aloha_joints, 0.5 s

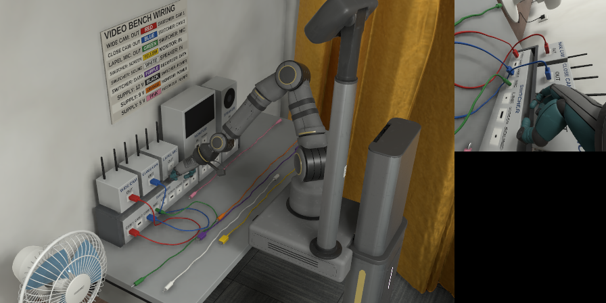R joints 46 35 51 128 -3 -15 -74, 511 67 126, 46 -22 -86, 54 84 8, 12, tips 14 22 90, 15 57 92, 5 37 63. Torso joints 590. Base. Camera -454 1285 1174, 46 -72 -52, -84 -54 0
[0.797, 0.607, 0.893, 2.226, -0.045, -0.266, -1.299, 0.15, 0.014, 0.022, 0.090, 0.015, 0.057, 0.092, 0.005, 0.037, 0.063, 0.590, 0.000, 0.000, 0.000]

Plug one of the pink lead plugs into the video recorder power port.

[0.603, 0.448, 0.660, 2.310, 0.351, -0.452, -1.264, 0.15, 0.014, 0.022, 0.090, 0.014, 0.057, 0.091, 0.005, 0.036, 0.063, 0.590, 0.000, 0.000, 0.000]
